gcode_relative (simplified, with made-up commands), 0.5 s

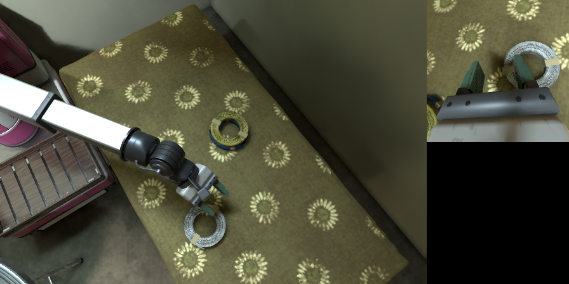R 871 604 828, 77 28 -58, 35 -94 0, 56. Camera 944 543 1571, -28 19 -94, 55 84 1

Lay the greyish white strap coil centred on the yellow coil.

G91 G1 X23.8 Y-9.5 Z-34.5 A0.0 B0.0 C-0.5 S56.3
